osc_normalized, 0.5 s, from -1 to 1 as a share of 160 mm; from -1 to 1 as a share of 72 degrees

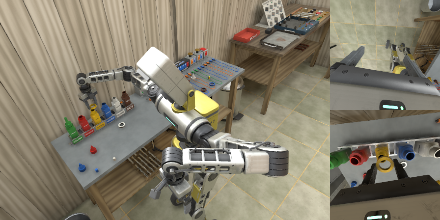R 346 -611 194, -1 0 -100, -95 -30 1, 47. L 303 317 360, 0 0 -100, 0 -100 0, 110. Base. Camera 493 656 1095, -36 -67 -65, -83 54 -9

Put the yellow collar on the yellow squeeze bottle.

[0.046, -0.017, -0.033, 0.000, 0.000, 0.000, 0.33, 0.000, 0.000, 0.000, 0.000, 0.000, 0.000, -1.00, 0.000, 0.000, 0.000]
